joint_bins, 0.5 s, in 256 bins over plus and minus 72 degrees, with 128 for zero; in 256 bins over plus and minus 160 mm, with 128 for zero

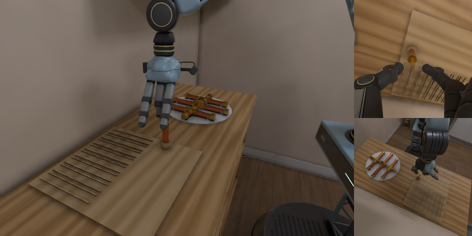R joints 8 24 19 100 -7 57 -82, 703 86 157, 0 4 -100, -9 100 4, 40, tips 0 -33 176, 30 125 157, 0 30 178, -30 125 157. Torso joints 327. Base. Camera 498 631 437, 25 -85 -47, -96 -29 1

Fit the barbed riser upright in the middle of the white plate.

127 133 127 133 126 118 129 66 128 128 128 128 128 128 128 128 128 128 128 128 128 128 128 128
